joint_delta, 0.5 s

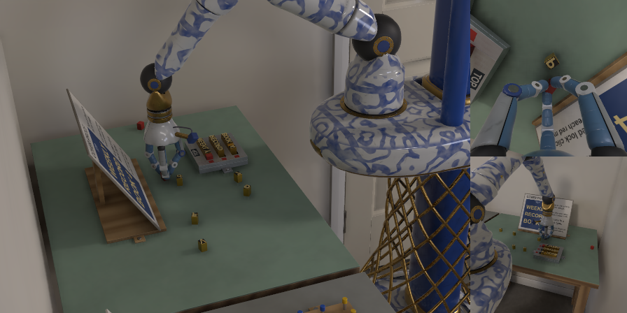R joints 11 53 -6 90 8 37 -32, 558 -131 24, 0 0 -100, 98 21 0, 10, tips 0 -9 144, 14 4 146, -14 5 146. Torso joints 578. Base. Camera 874 1479 990, -26 -83 -50, -95 32 -5

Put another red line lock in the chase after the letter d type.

R483421473548516529570490t500498500i494500498m506500497
